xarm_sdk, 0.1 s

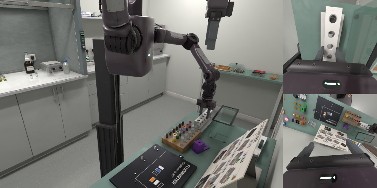R 392 -266 586, 0 0 -100, 0 100 0, 110. L 468 240 68, 0 0 -100, 92 -40 0, 36. Base. Camera 348 -857 639, -26 89 -38, 96 29 2
right.set_servo_cartesian([392.0, -266.4, 586.3, 179.9, -0.1, -180.0])
right.set_gripper_position(850)
left.set_servo_cartesian([468.4, 239.8, 68.1, -179.8, 0.2, 66.3])
left.set_gripper_position(276)
base.move(0.0, 0.0, 0.0)

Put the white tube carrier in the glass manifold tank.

right.set_servo_cartesian([391.5, -266.3, 586.5, 179.9, 0.0, -180.0])
left.set_servo_cartesian([467.7, 239.4, 103.0, -179.8, 0.2, 66.3])
left.set_gripper_position(199)
